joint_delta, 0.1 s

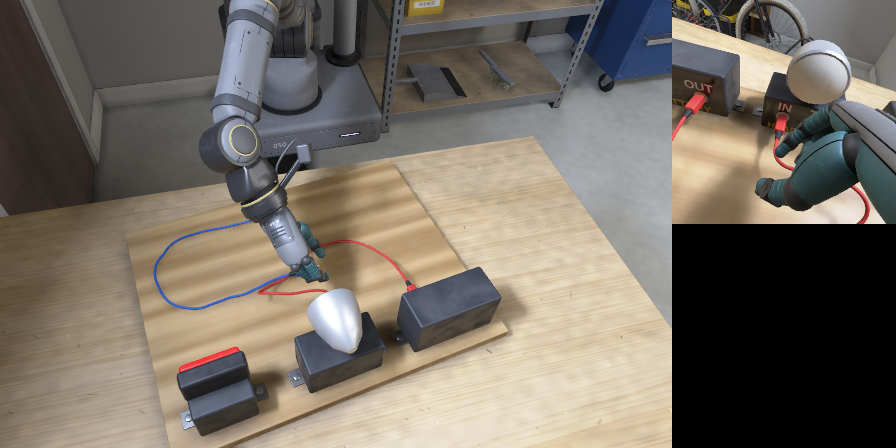R joints 14 33 -7 83 50 48 -31, 596 -47 88, -6 52 -85, 99 -7 -11, 14, tips 13 21 104, 13 58 105, 5 37 62. Torso joints 493. Base. Camera 1035 -146 718, -62 17 -77, 24 97 2

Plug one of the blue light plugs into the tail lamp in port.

R570542499460528617366501t500500500i500500500m500500500 B500500500
